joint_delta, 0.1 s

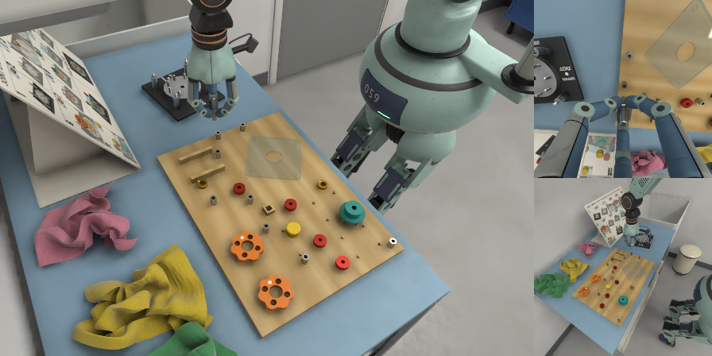R joints 8 32 102 2 39 -75, 486 -71 91, 0 0 -100, 42 91 0, 6, tips 0 -10 147, 10 6 146, -10 6 146. Torso joints 289. Base. Camera 740 479 606, -38 -52 -77, -85 53 6

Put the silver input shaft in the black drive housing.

R559506482507510422494t500505498i494496497m506496497 B500500500
